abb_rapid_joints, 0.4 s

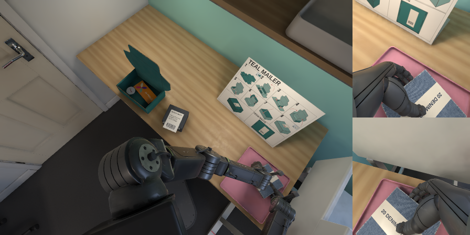R joints 29 1 -33 45 4 -44 114, 591 -63 841, 31 63 -72, 37 -77 -52, 56, tips 13 6 105, 18 74 105, 4 74 105, -10 74 102, -23 73 92. L joints 34 -3 -51 41 0 -50 147, 581 22 841, 45 -53 -72, -18 -84 51, 56, tips 12 -6 105, 18 -74 105, 3 -74 105, -10 -74 102, -22 -73 92. Torso joints 931. Base. Camera 146 160 1736, 13 32 -94, 93 -36 1
T_ROB_R: MoveAbsJ [29.4,0.6,-33.1,44.7,4.2,-44.5,113.9], vmax, fine, tool0;
T_ROB_R: g_MoveTo 55.8;
T_ROB_R: Set_thumb [12.7,5.6,104.8];
T_ROB_R: Set_index [17.6,73.5,104.7];
T_ROB_R: Set_middle [3.5,74.5,105.4];
T_ROB_R: Set_ring [-10.1,73.7,102.2];
T_ROB_R: Set_little [-22.7,72.7,92.3];
T_ROB_L: MoveAbsJ [33.7,-2.6,-51.1,40.9,-0.4,-50.3,147.2], vmax, fine, tool0;
T_ROB_L: g_MoveTo 56.1;
T_ROB_L: Set_thumb [12.2,-5.7,104.8];
T_ROB_L: Set_index [17.5,-74.4,105.3];
T_ROB_L: Set_middle [3.1,-74.4,105.0];
T_ROB_L: Set_ring [-10.4,-73.9,102.0];
T_ROB_L: Set_little [-22.4,-72.9,92.3];
Set_torso [931.4];
Set_base [0.0,0.0,0.0];

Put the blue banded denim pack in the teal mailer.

T_ROB_R: MoveAbsJ [27.3,2.6,-32.8,54.1,4.7,-50.8,113.8], vmax, fine, tool0;
T_ROB_R: g_MoveTo 54.3;
T_ROB_R: Set_thumb [12.8,5.4,104.8];
T_ROB_R: Set_index [17.6,72.9,105.3];
T_ROB_R: Set_middle [3.6,72.9,105.4];
T_ROB_R: Set_ring [-10.9,73.2,102.2];
T_ROB_R: Set_little [-23.4,75.4,91.5];
T_ROB_L: MoveAbsJ [32.9,0.8,-52.2,50.7,1.9,-56.6,146.9], vmax, fine, tool0;
T_ROB_L: g_MoveTo 54.2;
T_ROB_L: Set_thumb [12.1,-6.2,104.8];
T_ROB_L: Set_index [17.5,-72.9,105.5];
T_ROB_L: Set_middle [4.1,-71.9,106.0];
T_ROB_L: Set_ring [-10.8,-73.8,102.2];
T_ROB_L: Set_little [-22.8,-75.0,92.4];
Set_base [0.1,-0.2,0.0];
